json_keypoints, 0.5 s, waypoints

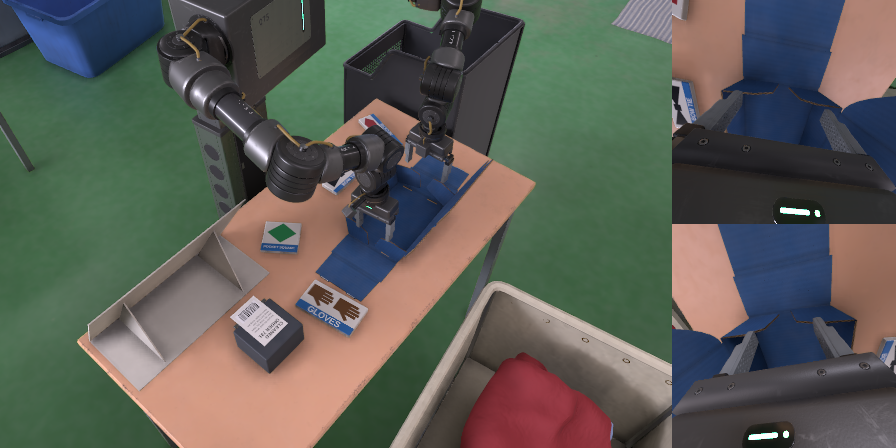R 494 -136 90, 5 -1 -100, -100 0 -5, 78. L 506 110 113, 1 0 -100, 99 -11 1, 109. Base. Camera 935 -927 1252, -36 51 -78, 82 57 -1
{"right": {"points": [488.4, -135.7, 210.1, 542.8, -136.7, 92.4, 445.0, -136.3, 87.9]}, "left": {"points": [505.3, 109.3, 232.8, 570.3, 102.7, 113.2, 441.8, 116.6, 112.4]}, "base": [0.0, 0.0, 0.000]}

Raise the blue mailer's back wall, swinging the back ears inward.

{"right": {"points": [496.9, -137.2, 204.2, 546.2, -137.4, 84.1, 447.2, -136.6, 84.3]}, "left": {"points": [510.4, 110.7, 204.8, 575.4, 107.8, 84.9, 445.5, 112.9, 84.8]}}
